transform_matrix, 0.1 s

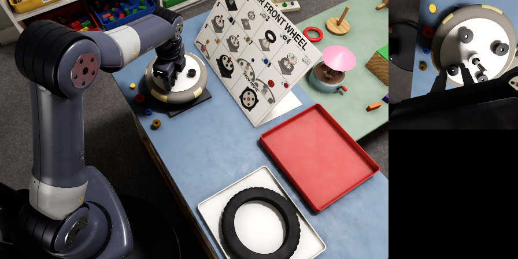R 480 259 103, -1 0 -100, 81 59 0, 34. Base. Camera 249 -266 843, 24 41 -88, 86 -51 0
matrix: -0.585 0.811 -0.007 0.480 0.811 0.585 0.002 0.259 0.006 -0.004 -1.000 0.103; gripper: 0.034
base: 0.000 0.000 0.000

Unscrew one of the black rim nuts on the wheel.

matrix: -0.110 0.994 -0.006 0.480 0.994 0.110 0.004 0.259 0.005 -0.005 -1.000 0.104
